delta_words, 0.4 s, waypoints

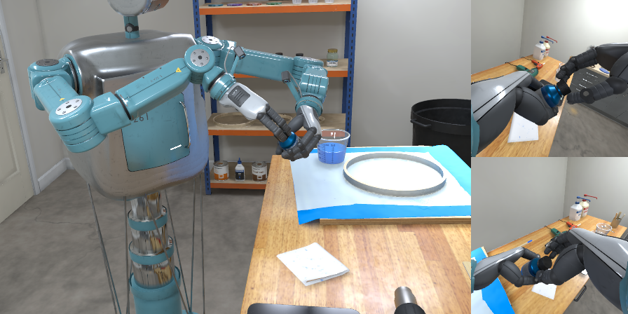R 79 346 1024, 59 75 29, 39 5 -92, 39, tips 15 20 124, 24 74 125, 6 74 125. L 91 404 1031, -73 55 -42, -54 -8 84, 3, tips 16 -37 121, 19 -59 123, 5 -51 118. Camera 660, -1 37 93, 100 4 0

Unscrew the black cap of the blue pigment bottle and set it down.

R right 2 down 3 tipaway 0 close 13t500507500i500493500m500493500 L left 1 close 3t504478491i502519493m500501499
